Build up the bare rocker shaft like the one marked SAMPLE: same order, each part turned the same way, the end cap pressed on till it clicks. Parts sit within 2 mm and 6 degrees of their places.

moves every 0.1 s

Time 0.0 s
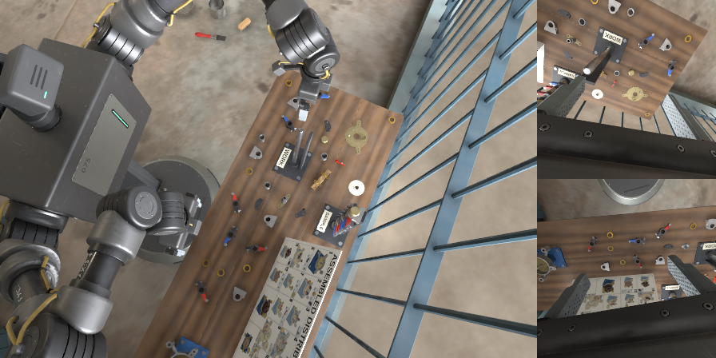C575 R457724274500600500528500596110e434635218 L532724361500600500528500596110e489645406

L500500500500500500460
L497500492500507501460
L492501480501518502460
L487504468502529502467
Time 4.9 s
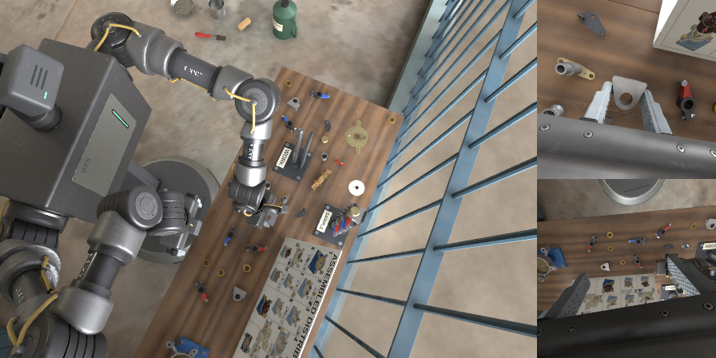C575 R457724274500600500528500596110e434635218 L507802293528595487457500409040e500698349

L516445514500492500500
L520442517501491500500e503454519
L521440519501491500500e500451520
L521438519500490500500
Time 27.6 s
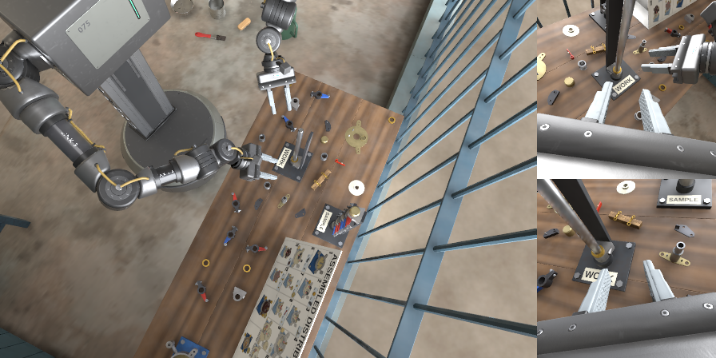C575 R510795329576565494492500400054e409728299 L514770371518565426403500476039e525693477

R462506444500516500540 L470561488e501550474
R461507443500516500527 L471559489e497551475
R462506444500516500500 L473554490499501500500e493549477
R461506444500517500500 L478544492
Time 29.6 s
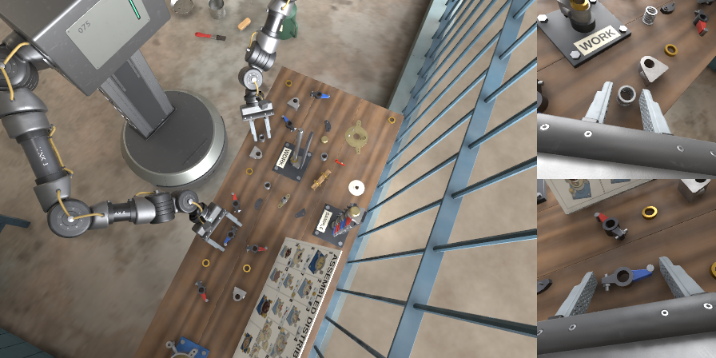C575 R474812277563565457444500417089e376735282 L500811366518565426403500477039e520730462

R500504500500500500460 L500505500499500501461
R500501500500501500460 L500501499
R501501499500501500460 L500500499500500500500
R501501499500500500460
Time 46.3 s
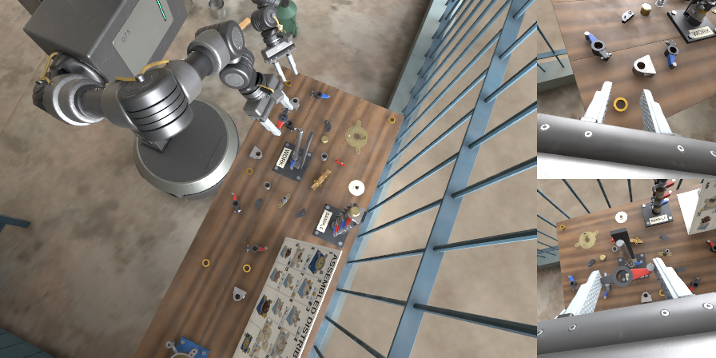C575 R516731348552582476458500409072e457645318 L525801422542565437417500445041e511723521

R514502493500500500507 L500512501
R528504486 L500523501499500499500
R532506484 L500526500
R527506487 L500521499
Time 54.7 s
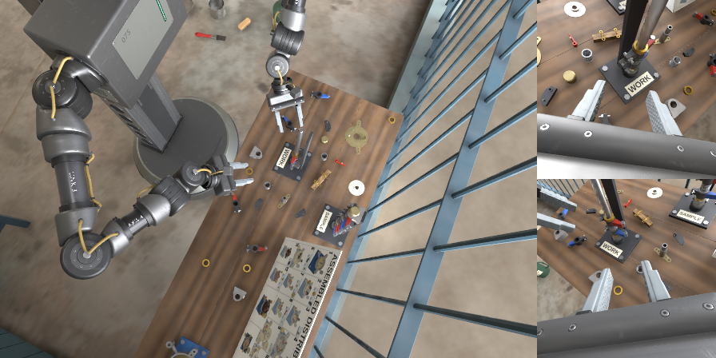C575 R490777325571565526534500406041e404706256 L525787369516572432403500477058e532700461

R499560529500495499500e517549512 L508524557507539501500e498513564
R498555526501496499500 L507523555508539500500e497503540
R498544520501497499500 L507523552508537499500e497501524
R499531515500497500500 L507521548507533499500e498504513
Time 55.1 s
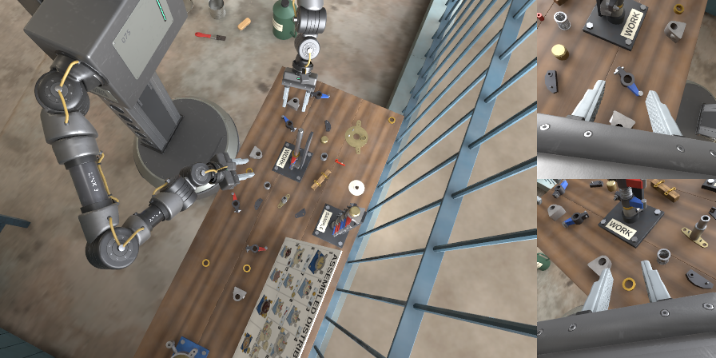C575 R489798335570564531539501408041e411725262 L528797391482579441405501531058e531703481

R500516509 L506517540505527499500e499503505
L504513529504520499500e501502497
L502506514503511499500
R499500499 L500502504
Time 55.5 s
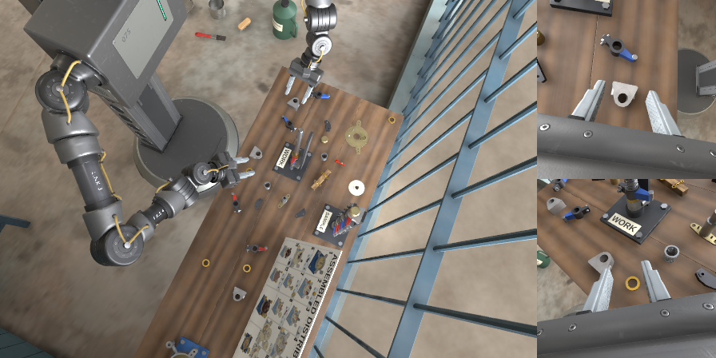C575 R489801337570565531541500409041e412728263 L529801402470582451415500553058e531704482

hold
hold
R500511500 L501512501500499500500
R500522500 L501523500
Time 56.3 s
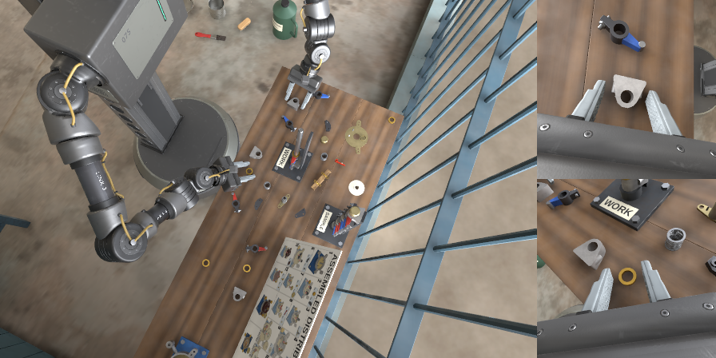C575 R490811336570564531540500408041e411735266 L529812402470582451415500552058e530712479

R500503501 L500502500500500500460
R501501501 L499501499500500500460
R501500500 L499500499500500500460
L499500500500500500460
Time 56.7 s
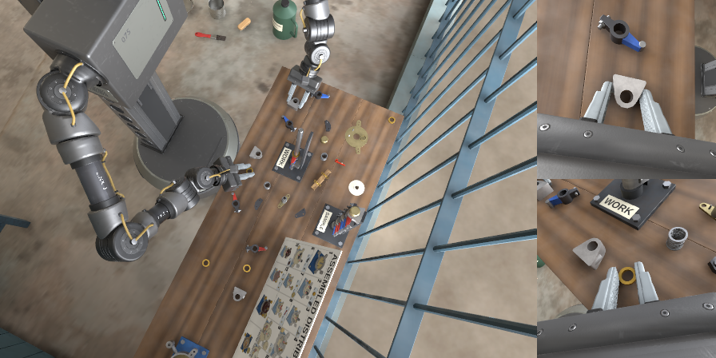C575 R490812337570564531540500408024e412736267 L529813401470582451415500552040e530712479

L500500500500500500490
L500500500500500500490
L500500500500500500490
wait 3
R500485500 L499485500500499500500
R500469498 L499467498500497500500
R500455491500501500500 L498452490500488500500
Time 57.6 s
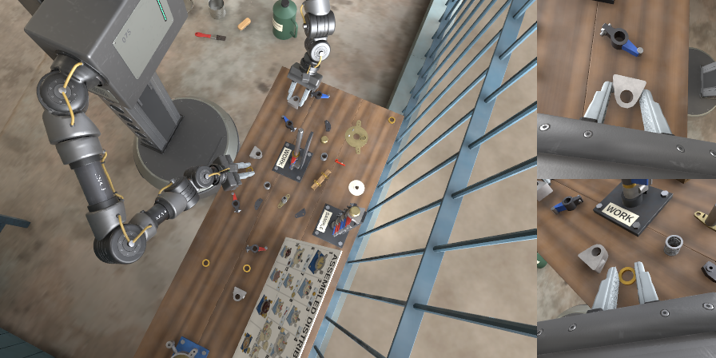C575 R490806336570564531540500408024e411732265 L529806401471582450413500550040e530708482

R500449484500503500500e492460483 L495445482500479500500
R500443477500504500500e489455484 L494439475500471500500
R500440473500504500500e484450484 L493437472500466500500e499468502
R501439471500504500500 L493437469500464500500e501464486
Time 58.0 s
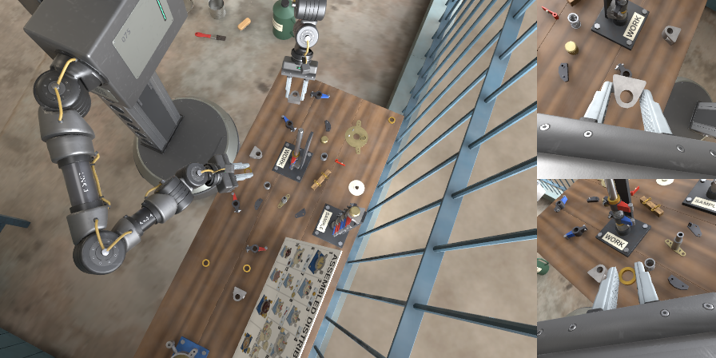C575 R490782327572564527535500406024e406714258 L527781391493582443401500512040e530696487

R501439470500505500500 L492437467500463500500e502456467
R501440470500505500500 L492441465500463500500e499447446
R501441470500505501500 L491446463500464500500e491440428
R501440469500505501500 L490449459500464500500
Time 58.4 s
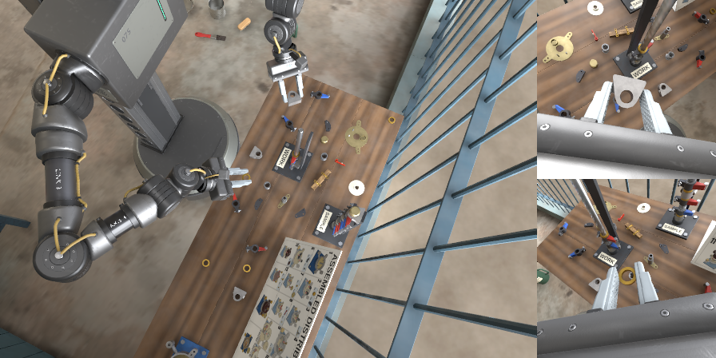C575 R490756315574564522529500404024e397694254 L524756377523582447409500459040e529674466

R500440470500505500500 L489452456501463500500
R500441471500504500500 L488456453501463500500
R500443472500504501500 L487461452501465500500e444459414
R501455478500504501500 L489471460500472500500e446468434
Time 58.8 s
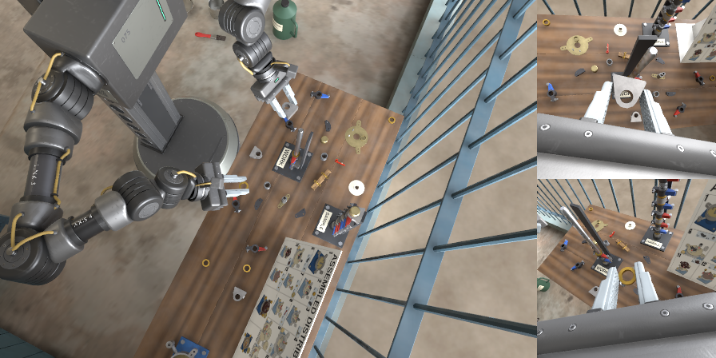C575 R490732302575564518523500403024e388682255 L519737357546582466441500419040e512652429

R502467485500503500500 L492480470500479500500e454478453
R502482493 L496490485500488500500
hold
hold
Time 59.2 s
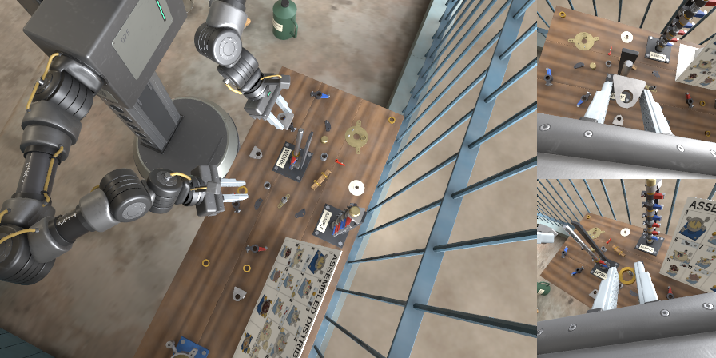C575 R491722298575564516520500402024e385678255 L517731349552582477459500409040e499647416

L501500501
L502500499500500500507
L513502494500501500500
L526505489
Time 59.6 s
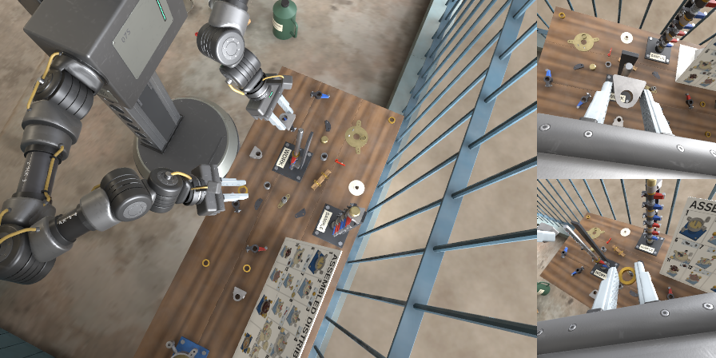C575 R491722298575564516520500402024e386678255 L519732348552582476458500409041e500648416

L531507488
L528506489499501500500
L517506493
L505507498
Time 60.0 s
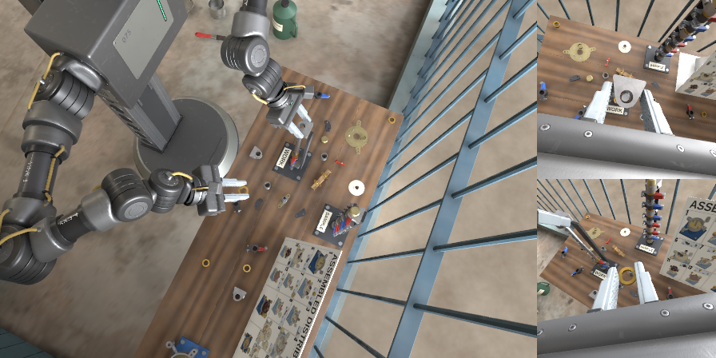C575 R491723298575564516520500402024e386678255 L530735344551582475457500410041e504653415

L499511500500500499500
L499516500500500499500
L500521500498500496500
L502524500496500491500
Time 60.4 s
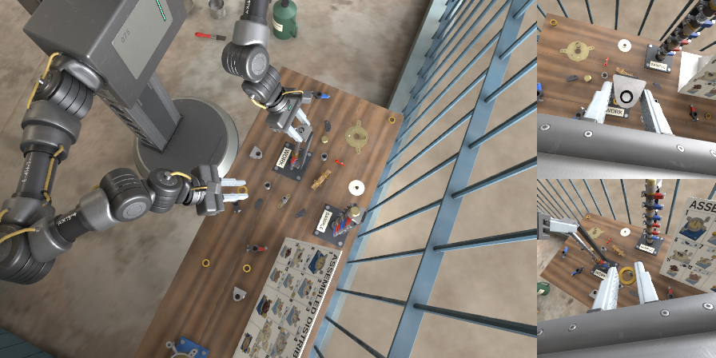C575 R491722298575564516520500402024e385678255 L530741343554580474457500410041e505657414

L502527501493500485500e495516483
L503528500491500482500e492522477
L502534500493500486500e500538480
L502542500496500492500e505546485
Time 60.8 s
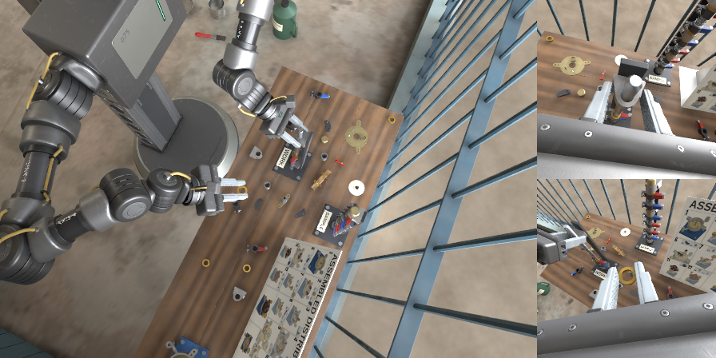C575 R490722298575564516520500402024e386678255 L530753343570564467457500410041e504668406

L501551500499500498500e510552492
L501556501500500501500e511553497
L501554501501500502500e511553503
L501546500501500502500e512551507
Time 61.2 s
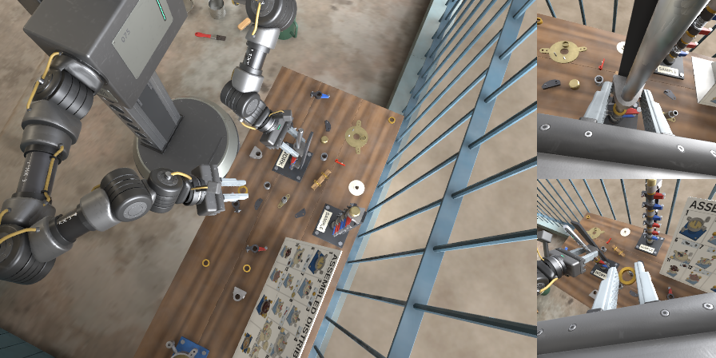C575 R491723298575564516520500402024e386678255 L530776343570563467457500410041e508690404

L501533501e509540509
L501520501e505524506
L501510501
hold
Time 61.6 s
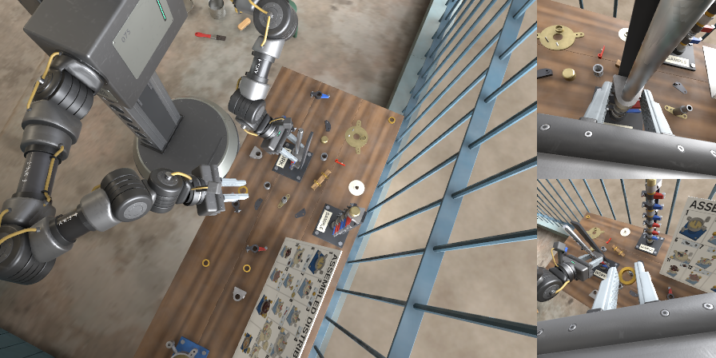C575 R491723298575564516520500402024e385678255 L530786343569564467457499410041e510702406

hold
hold
L501500500500500500500
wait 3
L500500500
hold
hold
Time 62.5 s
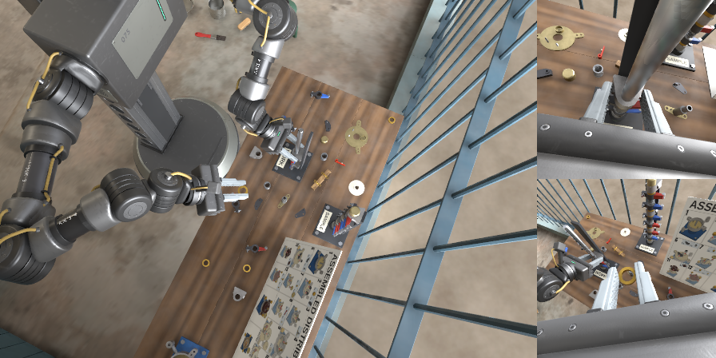C575 R491723298575564516520500402024e386678255 L530786343570564467457500410041e510702406

hold
hold
L500500500500500500510
L500500500500500500508
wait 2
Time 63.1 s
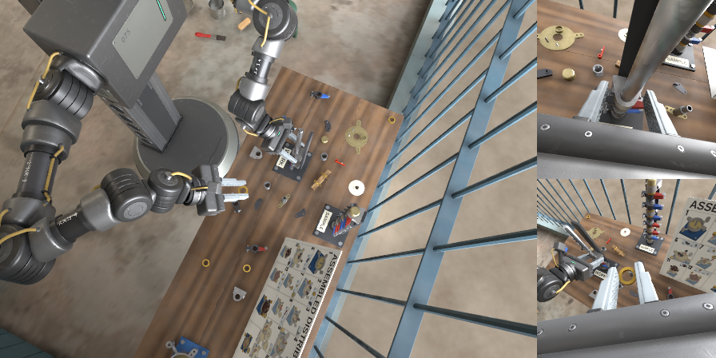C575 R491723298575564516520500402024e386678255 L530786343570564467457500410049e510702406

R504501507500501500500 L495496503
R511503520500502500500 L487488507
R519506535499503500500 L482480510
R527508547499504500500 L481476511500501501500e494475492
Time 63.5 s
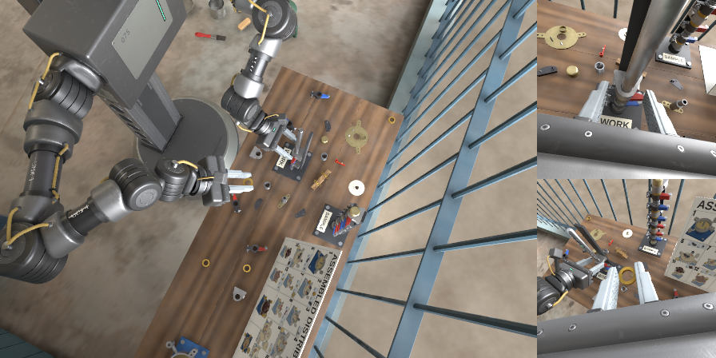C575 R495724306576564513517500402024e396675257 L526781346569564467457500410049e510700405

R531509554500505500500e574475524 L486472512501503501500e493459492
R531509555500505500500 L496465514501506500500e500451505
R530508554500505500500 L506459522500508500500e514451525
R528510552500505500500 L512460533500510500500
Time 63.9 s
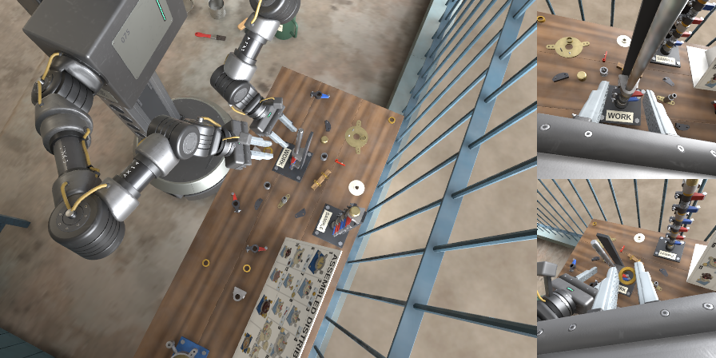C575 R508728328576564508510500401024e428665270 L523767352566564462450500413049e511681409

R525507545499504500500 L516461541500511500500
R519506534 L517464546500512500500
R511503520500501500500 L517465549500512500500e533482592
R503500507 L518466550501511500500e528492604
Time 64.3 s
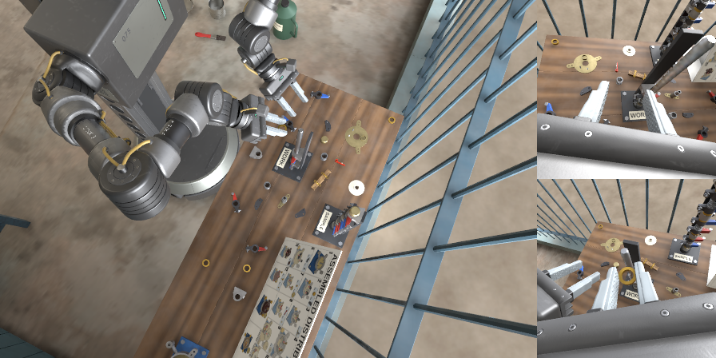C575 R516731343576565504506499400024e446661286 L530752371559564451436500423049e524669439

L518466552501511500500e518498613
R499499500 L519467553500512500500e505506618
L519468553499512501500e492513616
L520468554500512501500e479514607
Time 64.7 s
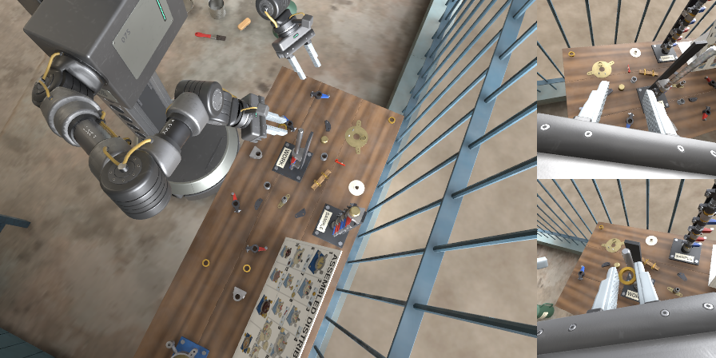C575 R516731344576564505506500400024e446661286 L537738393550565443425500434049e526670487

L519468552500512500500e470513593
L517469548499511500500
L514474540499509500500
L511481530500507500500
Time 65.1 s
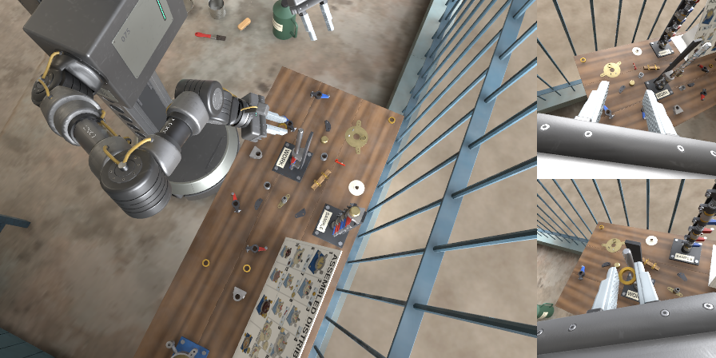C575 R516731344576564504506500400024e446661286 L544725414540565435415500447049e513676521

L508488518500504500500
L504495508
hold
hold
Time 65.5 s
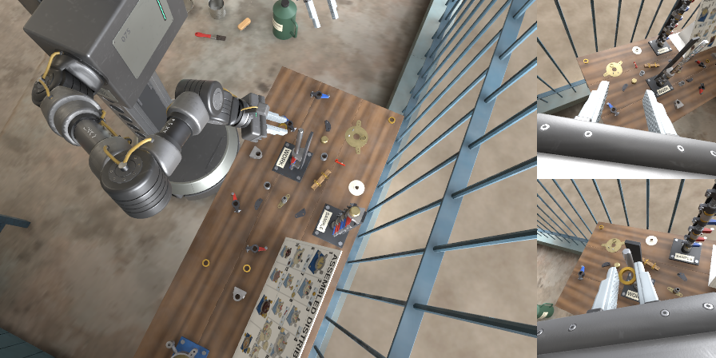C575 R516731344576564504506500400024e446661286 L546722419538565434413500450049e509677526

hold
R515503500500501500504
R529505500
R531506501
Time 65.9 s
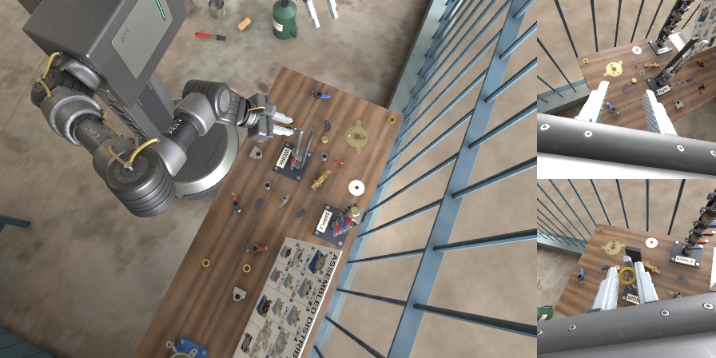C575 R522732344576565504505500400024e448664287 L546722419538565434413500450049e509677526

R526505500e508509504
R515506500e505507502
R504507500e502507499
R499512500e502509498
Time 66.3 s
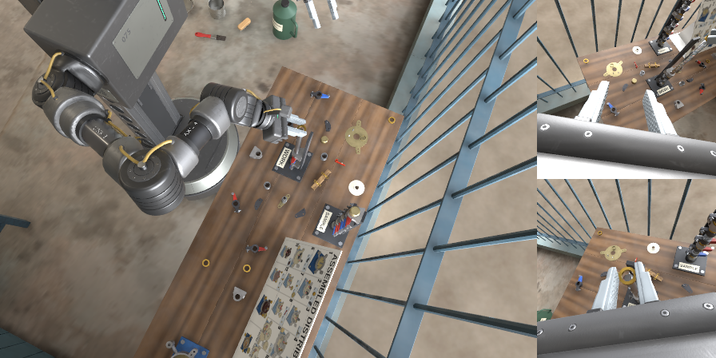C575 R530735344576564504505500400024e451667288 L546722419538565434413500450049e509677526

R499518500
R500530500
R499541499
R499547499
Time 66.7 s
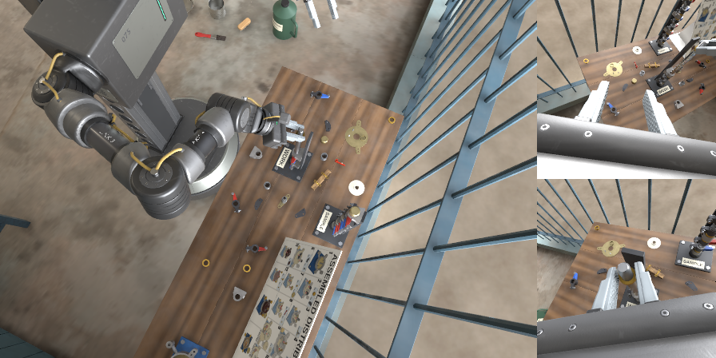C575 R530747344576564504505500400024e454677287 L547722419538565434413500450049e509677526

R499551499e505541496
R499552500e504541497
R499552500e501542497
R499545499500500500500e500536498
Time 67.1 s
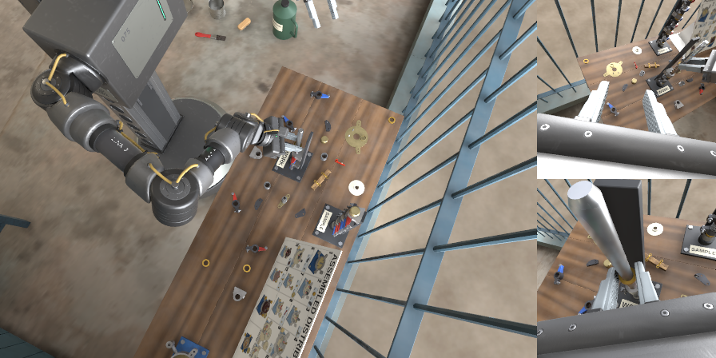C575 R529769344576565504505500400024e455694286 L546722419538565434413500450049e509677526

R499536499e498529498
R499525499
R499515499
R499507499
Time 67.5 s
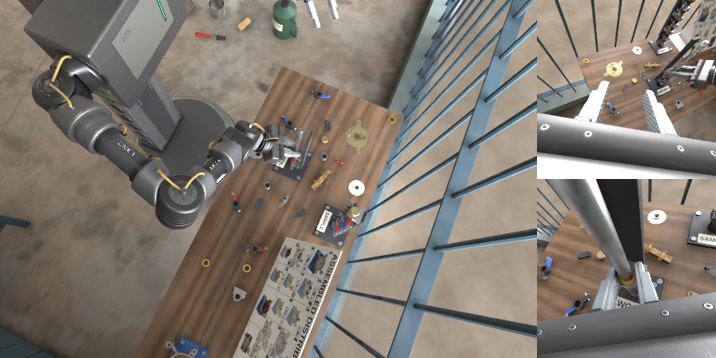C575 R529780344577564504506500400024e455704286 L547722419538565434413500450049e509677526

hold
hold
R500500500500500500500
hold
hold
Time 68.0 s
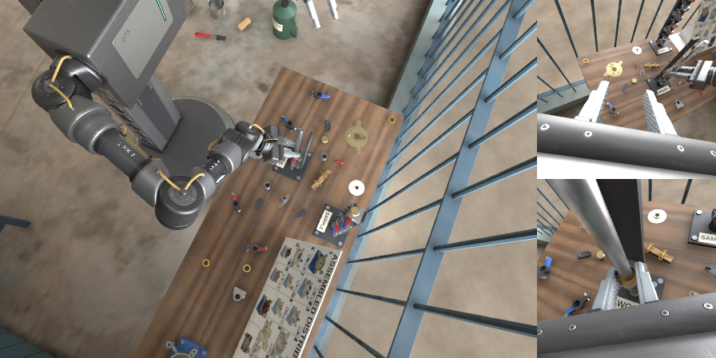C575 R529781344577564505506500400024e455705286 L546722419538565434413500450049e509677526

hold
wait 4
R500500500500500500510 L500502498500501500490
R500500500500500500508 L501513488500503500500
R498498500 L502527475501506500500
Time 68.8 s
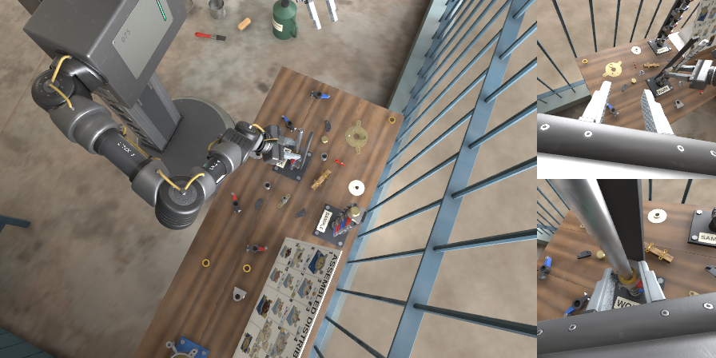C575 R529781344577564504506500400034e455705286 L547724417537565433412500452039e510678525

R490492499 L504540463500509500500
R481484497500500501500 L505548455500511500500
R475482495500501502500 L505552453500512500500e527525458
R474485491501503504540 L504552452499513499500e524526457
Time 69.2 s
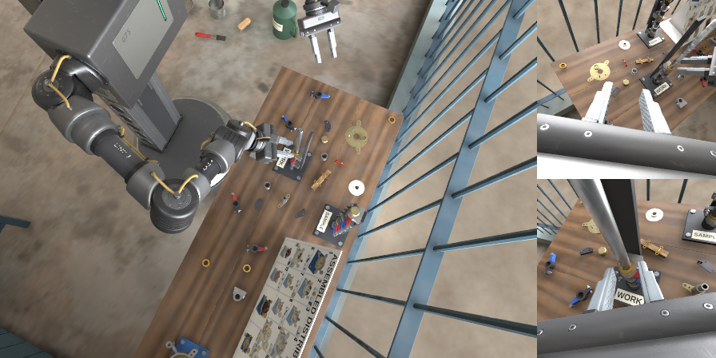C575 R522775343576565504505500400032e452700283 L549744399526566429406500466039e522686509

R474498480503509511540 L504552453499512499500
R473511467505516518540 L505553452499512500500
R471520461506524522540e505481506 L506553452500512500500
R470525460507531524530e509486510 L505553452500512499500
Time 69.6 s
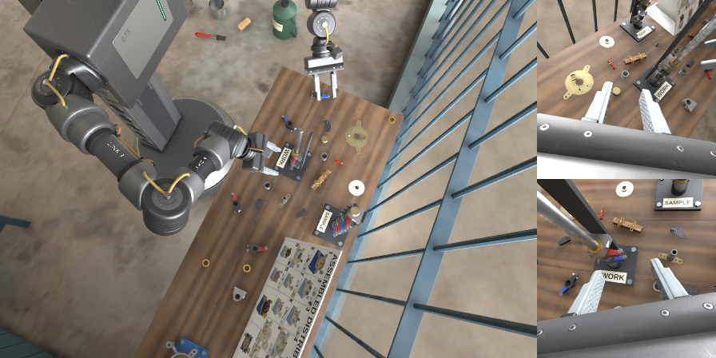C575 R511778331560580495483506402074e451693282 L551766379512565425401500483039e530699489

R472527466508536522500e511495512 L504553452499512499500
R475527473508538519500 L505552453499512500500
R479525479507539516500 L505550454500512500500
R482523483507540513500 L504547457500511500500
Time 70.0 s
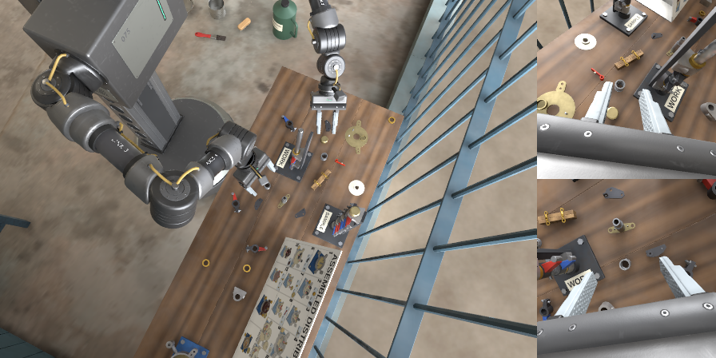C575 R500789319528594481434505425089e455694286 L554789359498565424400499502039e531714463

R484521486507541510500 L503537465499508499500
R486518487506542508500e505510506 L502526476499506499500
R489514488506543506500e505504505 L501513487
R491511488505542504500e500506500
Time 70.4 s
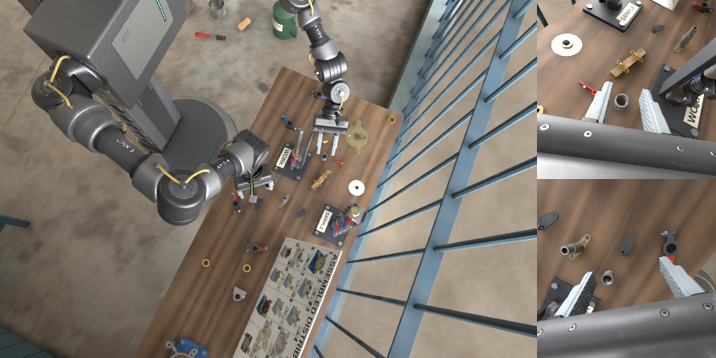C575 R495798313504598481402500479089e457698288 L554801348491564424401500512039e526724446

R491509488505542502500e495510494
R491508489504542501500
R490506489504542500500e491506490
R488505490504543499500e486501486 L500500500
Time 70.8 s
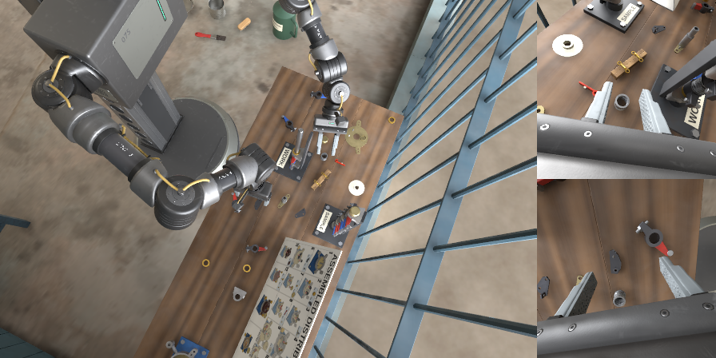C575 R491801308492599489409497541089e454702285 L555801348492564424401500511039e526724446

R486503493503542497500
R482502495502542497500
R477502499502541496500
R475501502502538494500
